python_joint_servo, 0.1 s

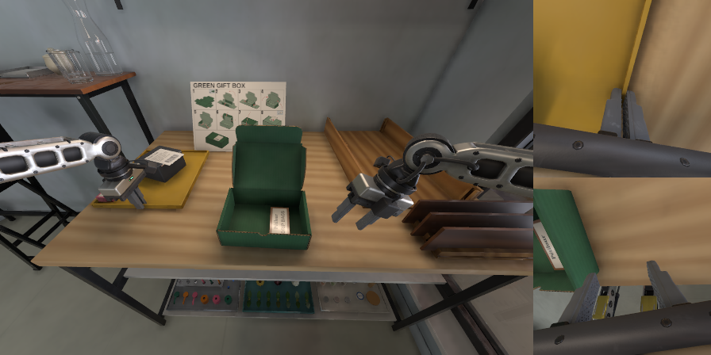R joints 90 66 -97 117 -81 67 -128, 389 -201 87, 2 34 -94, -6 -94 -35, 60. L joints 93 56 -113 75 97 -71 -74, 502 398 21, 1 0 -100, -100 2 -1, 5. Torso joints 384. Base. Head 0 40. Camera 126 0 447, 76 0 -65, 0 -100 0
right.servo_j([1.572, 1.147, -1.693, 2.048, -1.414, 1.175, -2.229])
right.gripper.move(0.060)
left.servo_j([1.627, 0.980, -1.965, 1.305, 1.693, -1.234, -1.290])
left.gripper.move(0.005)
torso.move(0.384)
base.move(0.000, 0.000, 0.000)
head.move(-0.001, 0.700)

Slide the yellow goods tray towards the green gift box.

right.servo_j([1.573, 1.151, -1.693, 2.054, -1.415, 1.175, -2.227])
left.servo_j([1.643, 1.054, -1.972, 1.421, 1.660, -1.242, -1.246])
left.gripper.move(0.000)
head.move(0.001, 0.699)
